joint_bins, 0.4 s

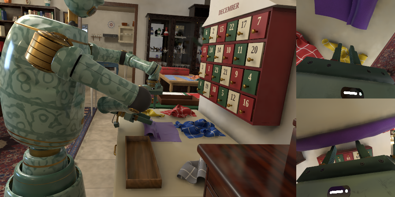R joints 79 -4 -117 107 56 -147 -5, 470 57 799, 94 1 -34, -1 100 0, 60. L joints 98 53 -96 111 112 -97 -2, 504 243 818, 0 -1 -100, -100 1 0, 24. Torso joints 223. Base. Camera 342 -908 1118, 12 97 -21, 99 -11 6

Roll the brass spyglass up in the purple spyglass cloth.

140 127 123 123 124 154 119 139 128 128 128 127 128 128 128 56 128 128 128 128
